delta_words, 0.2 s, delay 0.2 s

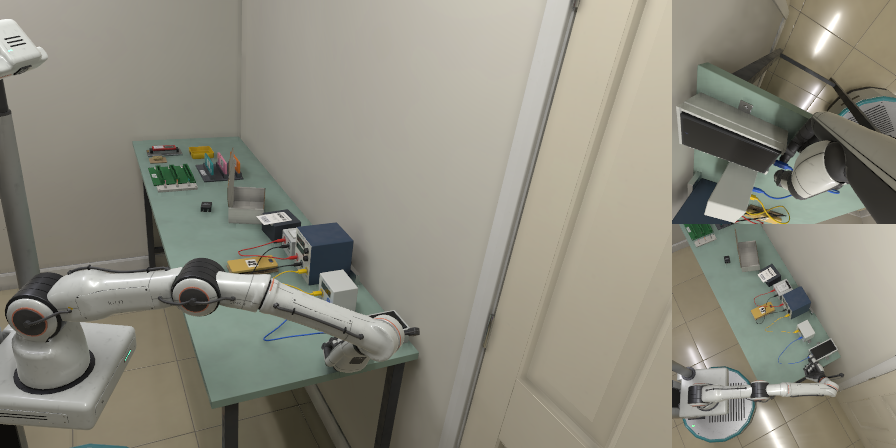R 99 906 1185, -29 11 95, -11 98 -15, 0, tips 19 57 176, 21 93 178, 9 63 92, -14 60 81, -31 58 74. Base. Camera 962, 4 44 90, 100 -9 0

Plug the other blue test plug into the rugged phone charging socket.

R right 1 up 2 near 3 open 3t502493501i501492500m500500510r500497508l500498507 B500500500
